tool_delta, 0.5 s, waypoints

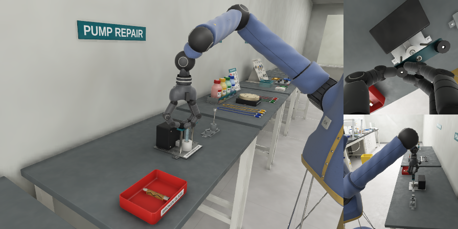R 54 342 885, 0 100 -1, 95 0 32, 12, tips 0 -19 157, 15 16 159, -15 15 160. Camera 1289, 1 31 95, 100 -4 0

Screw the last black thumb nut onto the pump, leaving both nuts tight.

R503501499500500614488t500519488i500484491m500483491
